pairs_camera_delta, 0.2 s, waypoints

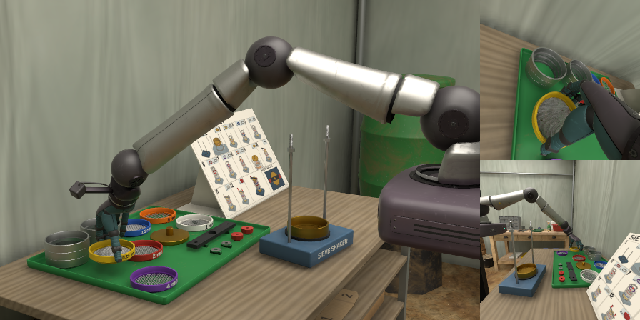R -291 198 1311, 0 97 23, -50 -19 84, 95, tips 16 -11 124, 22 99 125, 4 100 125, -13 95 122, -27 90 109. Base. Camera 551, 0 -97 -23

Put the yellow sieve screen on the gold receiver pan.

position x=+42 y=-27 z=+16 rotation rx=+0.0 ry=-0.7 rz=-0.2 grip=-15 thumb thumb_x=+0 thumb_y=+53 thumb_z=+0 index index_x=-1 index_y=-31 index_z=+0 middle middle_x=+1 middle_y=-18 middle_z=-1 ring ring_x=+1 ring_y=-5 ring_z=+0 little little_x=+0 little_y=+2 little_z=-1 | base forward=+0 left=+0 turn_left=+0.0
